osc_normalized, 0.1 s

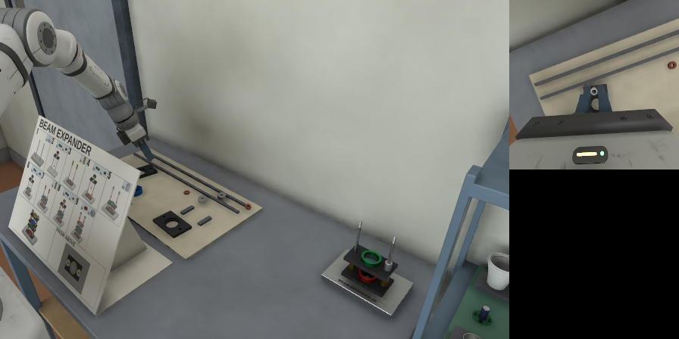R 671 386 63, 33 -10 -94, -28 -96 0, 13. Base. Camera 93 -557 629, 65 57 -51, 66 -75 0

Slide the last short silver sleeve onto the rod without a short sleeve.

[0.002, -0.146, 0.028, -0.003, 0.004, -0.051, 1.00, 0.000, 0.000, 0.000]
